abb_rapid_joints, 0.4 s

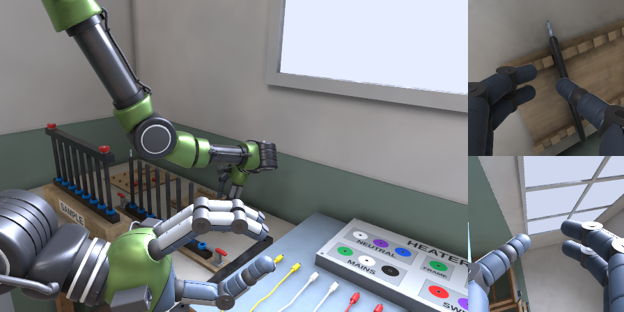R joints 0 -48 141 0 -28 0, 405 -221 422, 97 0 25, -25 0 97, 30, tips 0 -24 146, 12 23 147, -12 23 147. L joints 23 19 60 -58 -96 -95, 413 509 106, -41 14 -90, -33 90 29, 18, tips 0 18 145, 12 -17 146, -12 -17 147. Torso joints 751. Base. Camera 357 -504 619, 8 94 -34, 100 -8 3
T_ROB_R: MoveAbsJ [-0.1,-48.1,141.0,-0.4,-28.1,0.4], vmax, fine, tool0;
T_ROB_R: g_MoveTo 30.0;
T_ROB_R: Set_thumb [0.0,-24.2,145.7];
T_ROB_R: Set_index [11.5,22.9,146.7];
T_ROB_R: Set_middle [-11.5,22.9,146.7];
T_ROB_L: MoveAbsJ [23.2,19.0,59.7,-57.6,-96.4,-94.5], vmax, fine, tool0;
T_ROB_L: g_MoveTo 18.1;
T_ROB_L: Set_thumb [0.0,18.1,145.3];
T_ROB_L: Set_index [11.5,-17.0,146.2];
T_ROB_L: Set_middle [-11.5,-17.2,146.6];
Set_torso [751.3];
Set_base [0.0,0.0,0.0];

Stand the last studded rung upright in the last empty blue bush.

T_ROB_R: MoveAbsJ [-0.1,-48.1,141.0,-0.4,-28.1,0.5], vmax, fine, tool0;
T_ROB_R: Set_thumb [0.0,-24.5,145.8];
T_ROB_R: Set_index [11.5,23.2,146.8];
T_ROB_R: Set_middle [-11.5,23.2,146.8];
T_ROB_L: MoveAbsJ [32.4,17.1,63.4,-47.5,-91.4,-86.3], vmax, fine, tool0;
T_ROB_L: g_MoveTo 18.6;
T_ROB_L: Set_thumb [0.0,18.0,145.2];
T_ROB_L: Set_index [11.5,-16.6,146.1];
T_ROB_L: Set_middle [-11.5,-16.9,146.5];
